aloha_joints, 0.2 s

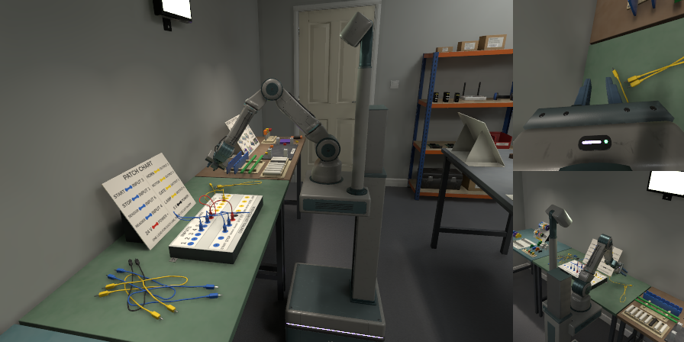R joints -7 37 11 109 -95 49 0, 662 5 133, 59 -55 -59, -79 -24 -57, 27. Torso joints 521. Base. Camera 36 1477 639, 24 -92 -32, -97 -23 -5
[-0.114, 0.652, 0.193, 1.898, -1.660, 0.854, 0.000, 0.24, 0.521, 0.000, 0.000, 0.000]

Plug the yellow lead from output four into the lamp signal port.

[-0.098, 0.724, 0.160, 1.815, -1.647, 0.869, -0.323, 0.24, 0.521, 0.000, 0.000, 0.000]
